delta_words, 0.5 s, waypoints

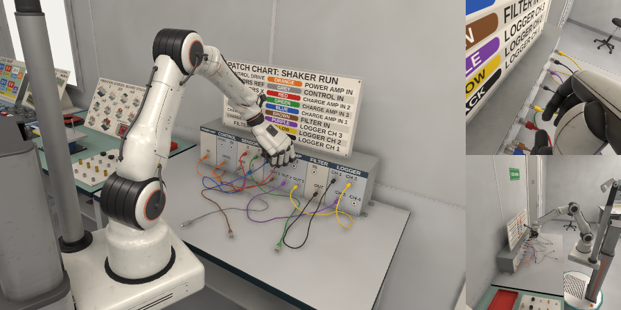R 184 564 1185, 7 94 32, 82 13 -56, 7, tips 24 46 154, 25 87 157, 9 61 105, -14 58 93, -31 56 83. Base. Camera 705, 1 41 91, 100 -3 0

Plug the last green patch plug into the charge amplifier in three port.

R right 14 up 8 near 44 tipaway 10 ccw 32 tipright 5 open 1t500500500i500499500m500500500r500500501l501499501 B500500500
